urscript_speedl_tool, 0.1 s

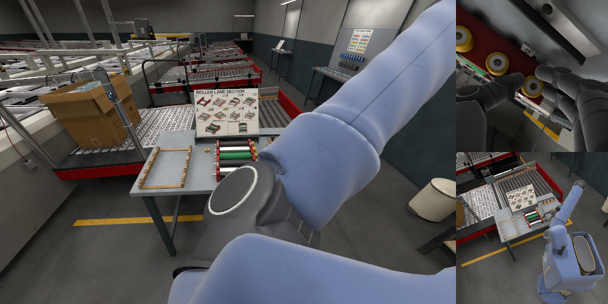R 191 599 646, -82 57 5, 28 47 -84, 18, tips 0 -21 176, 15 14 175, -15 24 179. Base. Head -74 37. Camera 653, 0 60 80, 100 0 0

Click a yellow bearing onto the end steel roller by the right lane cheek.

speedl(in_tool([0.000, 0.000, 0.000, 0.00, 0.00, 0.00]), a=5)
rq_move(252)
set_thumb([0.000, 0.010, -0.005])
set_index([0.000, 0.000, 0.000])
set_middle([0.000, 0.000, 0.000])
set_base([0.000, 0.000, 0.00])
set_head([0.00, 0.00])
